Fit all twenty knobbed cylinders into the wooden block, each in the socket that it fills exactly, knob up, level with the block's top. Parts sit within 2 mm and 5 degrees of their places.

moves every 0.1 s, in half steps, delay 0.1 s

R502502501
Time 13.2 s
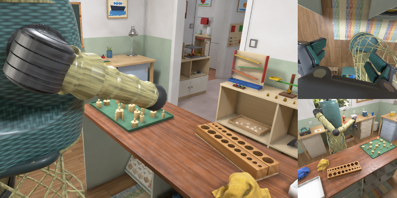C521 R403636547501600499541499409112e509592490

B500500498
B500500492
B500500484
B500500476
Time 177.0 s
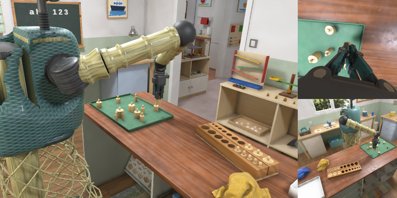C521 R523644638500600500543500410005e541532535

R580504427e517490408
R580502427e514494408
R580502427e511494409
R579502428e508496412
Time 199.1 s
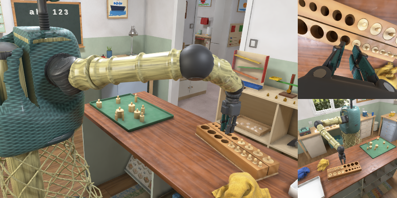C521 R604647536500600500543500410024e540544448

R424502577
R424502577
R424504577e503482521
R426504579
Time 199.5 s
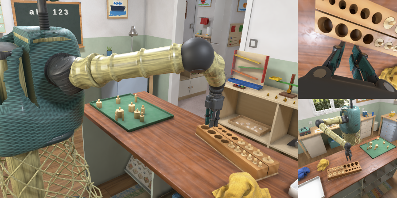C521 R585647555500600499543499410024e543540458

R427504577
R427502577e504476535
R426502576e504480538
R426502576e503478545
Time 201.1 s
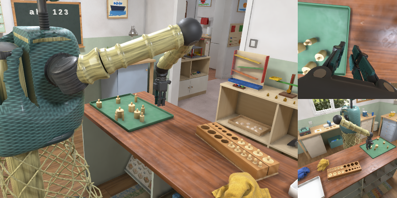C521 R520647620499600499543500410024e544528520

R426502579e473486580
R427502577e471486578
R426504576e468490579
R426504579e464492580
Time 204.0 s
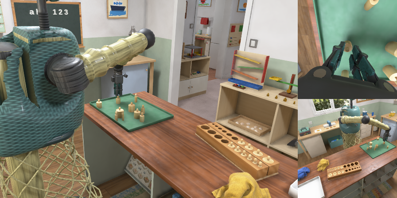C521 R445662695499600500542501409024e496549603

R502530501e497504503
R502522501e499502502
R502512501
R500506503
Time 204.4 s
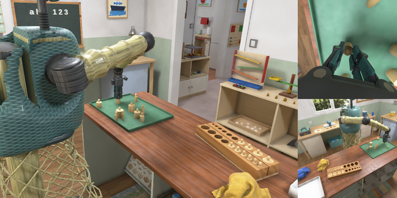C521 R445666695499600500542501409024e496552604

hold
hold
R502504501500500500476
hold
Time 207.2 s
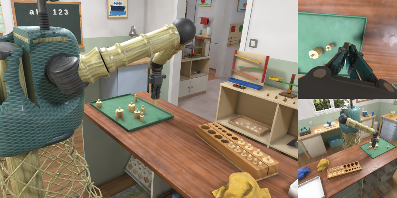C521 R519643633499600501542501409005e542529531

R582504434e517492411
R583504432e514494411
R585502433e513496413
R583502435e510498413
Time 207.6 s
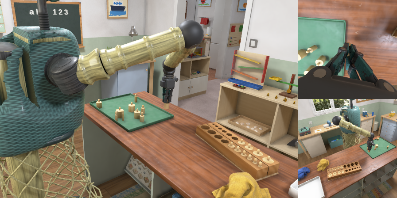C521 R535643620499600500542501409005e545531518

R583504435e506498415
R583504435e504502416
R585502436
R583502435
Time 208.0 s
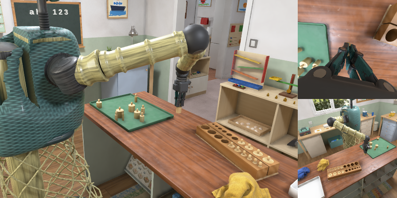C521 R556643603499600500542501409005e548534497

R583502435e498506421
R583504435e498512421
R585506433500500500500e495508427
R583504435e494508431
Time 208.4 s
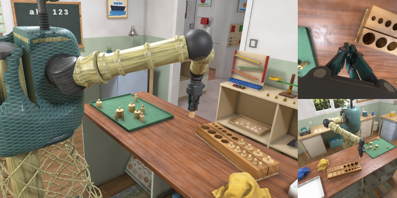C521 R575643587499600501542501409005e548537484

R583502435e493508435
R585504433e492506440
R585504433e492508445
R583506435e492512448
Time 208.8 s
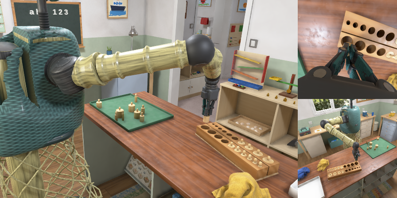C521 R593643572499600501542501409005e547541474

R583506435e491508452
R583506435e493508459
R582506436e495512464
R575510441e495512466
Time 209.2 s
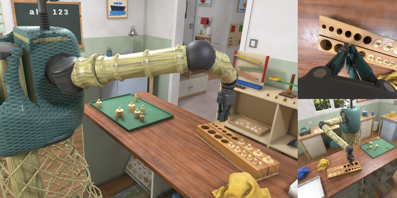C521 R611644557499600500542501409005e547545468

R565514450e495510472
R550518464e495510475
R537524476
R519526490
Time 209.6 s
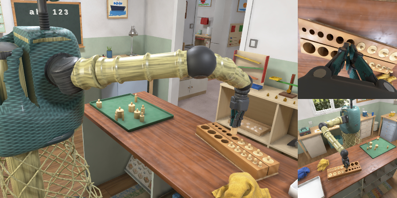C521 R622647548499600500542501409005e548549468

R506524500500500500500
R502516501
hold
hold
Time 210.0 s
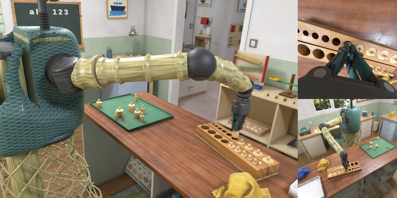C521 R623650547499600500542501409005e548550468

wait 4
R500504503
R502506504
R503508503
R503510503
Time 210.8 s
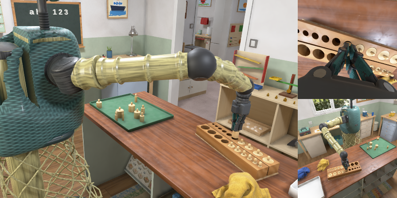C521 R623651547499600500542501409005e548550468

R502510501
R502508501
R502508504
R502510504
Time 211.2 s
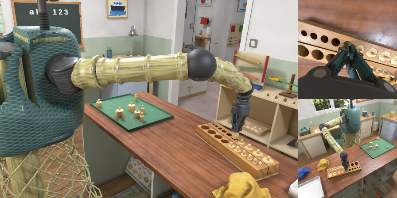C521 R623653547499600500542501409005e548551469

R503512503
R502512501
R502512501
R500514503
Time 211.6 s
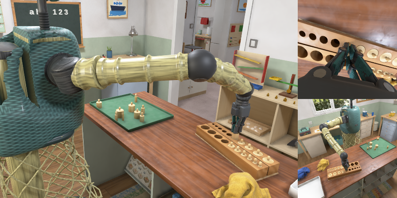C521 R623655547499600501542501409005e549552469

R500514503
R502512501
R502512501
R502514501
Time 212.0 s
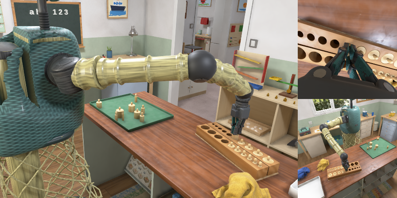C521 R623657547499600501542501409005e549552470

R500514503
R500514503
R502512501
R503512503
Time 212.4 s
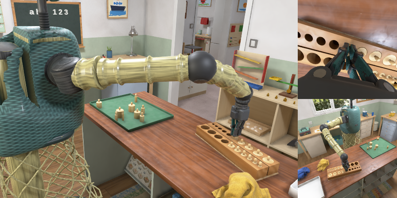C521 R623659547499600501542501409005e549554470

R502514501
R500514503
R500512503
R502512501
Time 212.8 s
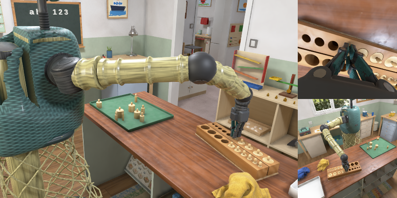C521 R623662547499600500542501409005e549554471

R502510501
hold
hold
hold
R502504501500500500518
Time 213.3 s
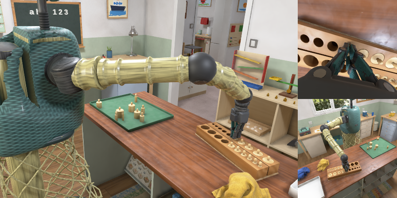C521 R623662547499600501542501409005e549555471

hold
hold
R502502504
hold
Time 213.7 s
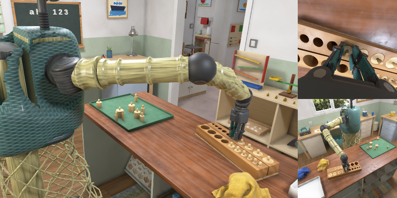C521 R623663547499600501542501409024e549555471

hold
hold
R502488501
R502470501
R499450504
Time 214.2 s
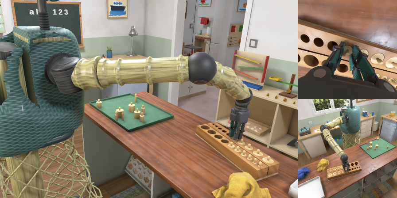C521 R623660547499600501542501409024e549553470

R495438506e486464467
R483446514e486470464
R465466522
R444486534
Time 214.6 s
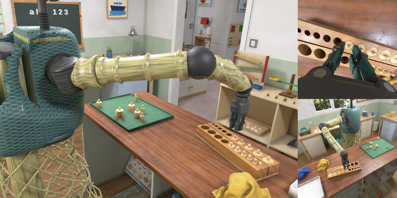C521 R620648549500600501542501409024e547547467

R424498545
R414502553e489478479
R411504553e490480484
R410504551e492478491
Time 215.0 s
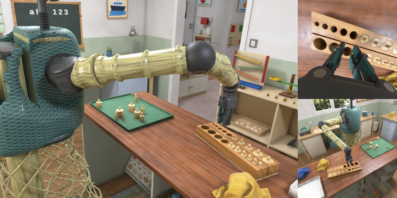C521 R605647557500600501542501409024e546544467

R409502553e492476493
R409504553e494478500
R410502554e496478507
R411502553e497478513
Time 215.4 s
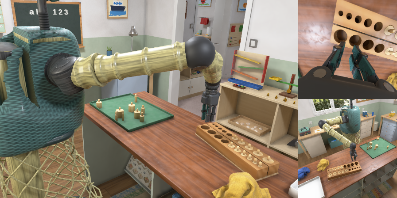C521 R582647570500600501542501409024e546539471

R410504551e497476516
R410504551e497476521
R409502553499500502500e498476527
R409504553e498478533
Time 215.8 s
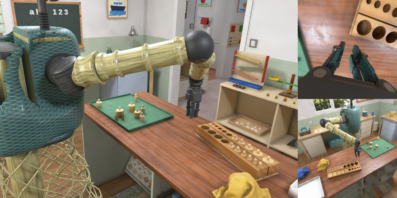C521 R562647581500600501542501409024e546535479

R410504554e498478536
R411502553e497476540
R410502551e495474549
R410504551e494474553
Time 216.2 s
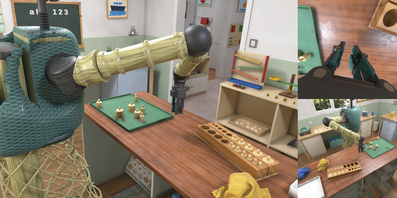C521 R542647592499600500542500409024e546531492

R411504553500498500500e494476556
R411502553e491478562
R411502553e489478565
R410504551e486480568
